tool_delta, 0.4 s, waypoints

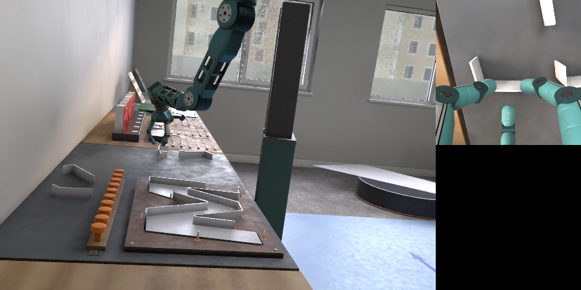R -221 370 1870, -1 100 0, -39 0 -92, 37, tips 0 -27 152, 23 13 152, -23 13 152. Base. Camera 422, 2 19 98, 99 -11 0

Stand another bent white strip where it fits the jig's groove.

R501500510500500500493t500504500i496498500m504498500 B500500500
